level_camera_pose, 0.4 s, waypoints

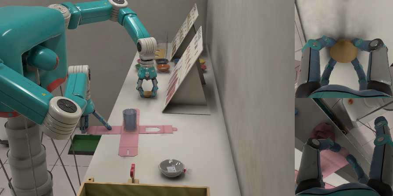R -235 640 1230, 2 100 0, 0 0 100, 20, tips 0 -17 112, 76 0 122, 0 16 112, -88 0 115. L -8 623 1546, 0 100 0, -71 0 -71, 48, tips 0 30 123, 31 0 123, 0 -31 122, -30 0 123. Base. Camera 640, -1 39 92, 100 1 0
R441660558502600500500500600020t500500500i500500500m500500500r500500500 L498656636500600500429500429048t500500500i500500500m500500500r500500500 B500500500

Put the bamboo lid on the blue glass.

R441661558500600500500500600006t500513490m500480484r506500504 L497638632501600501440501420033t500493498i489500497m500510497r511500497
